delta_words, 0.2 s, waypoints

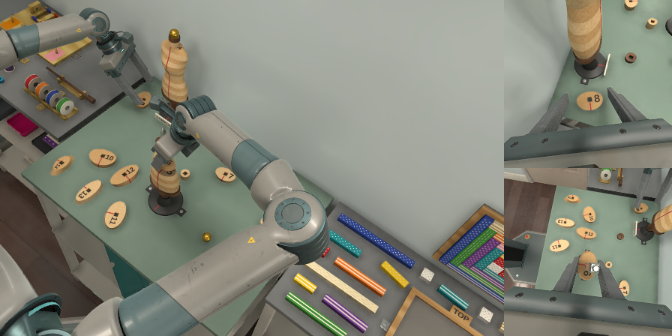R -97 993 714, -30 93 22, 60 0 80, 42. L -204 1143 1084, 50 86 -13, -24 0 -97, 90. Base. Camera 1199, 10 81 58, 99 -13 0

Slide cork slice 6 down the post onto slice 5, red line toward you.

R left 1 down 23 tipaway 0 close 3 L right 0 B500500500
